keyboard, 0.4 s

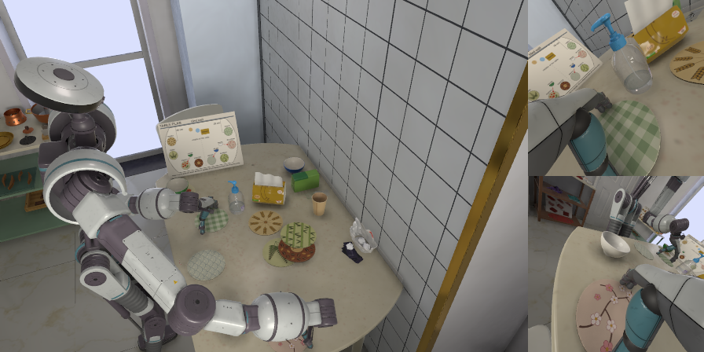R 35 1433 811, -1 100 3, -82 -2 57, 119, tips 21 -27 143, 29 145 144, 5 147 145. L -327 1433 1414, 0 100 1, -23 1 -97, 119, tips 19 25 144, 29 -146 143, 5 -148 144. Base. Camera 1441, -3 64 77, 100 4 0

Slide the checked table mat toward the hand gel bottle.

R> thumb 0 -3 -1 index 0 2 -1 middle 0 1 0 L> d6 r1 s28
